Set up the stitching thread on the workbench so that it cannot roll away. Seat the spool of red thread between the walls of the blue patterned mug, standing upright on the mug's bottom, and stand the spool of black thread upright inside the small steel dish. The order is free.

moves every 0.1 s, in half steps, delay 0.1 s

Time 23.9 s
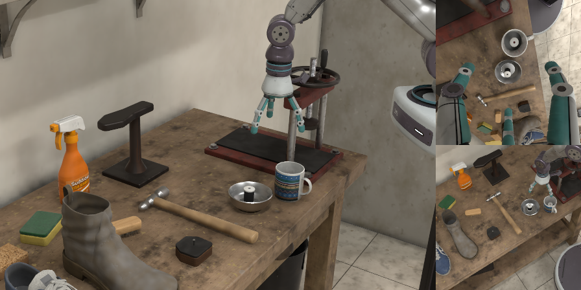C525 R540656629500600500515500401119t500436625i558533624m442533624e578557624

Rt500499499
hold
hold
hold
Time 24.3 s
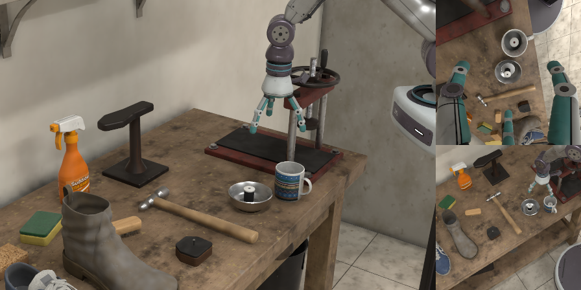C525 R540656629500600500515500401119t500431623i559534623m440535623e578557624

hold
hold
hold
hold
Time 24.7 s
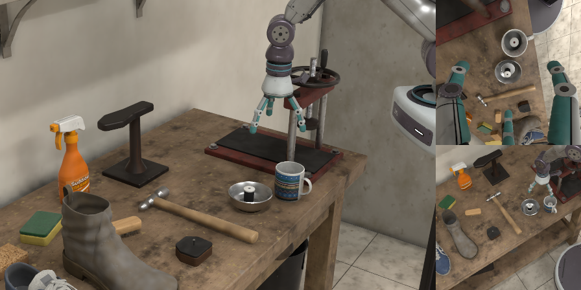C525 R540656629500600500515500401119t500431623i559534623m440535623e578557624

done
